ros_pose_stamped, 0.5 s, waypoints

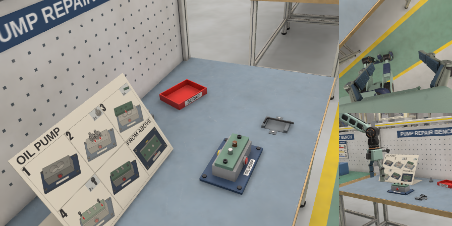R 337 -317 235, 0 0 -100, 0 -100 0, 138. Base. Camera 203 529 702, 69 -44 -57, -60 -79 -11
pose: {position: {x: 0.3366, y: -0.3167, z: 0.2352}, orientation: {x: 1.000, y: 0.000, z: 0.002, w: 0.001}}
gripper: {position: 0.1380}
base: {forward: 0.0000, left: 0.0000, turn_left: 0.000}

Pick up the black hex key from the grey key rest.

pose: {position: {x: 0.3381, y: -0.3172, z: 0.2343}, orientation: {x: 1.000, y: 0.000, z: 0.000, w: 0.000}}
base: {forward: 0.0770, left: -0.0478, turn_left: 0.124}
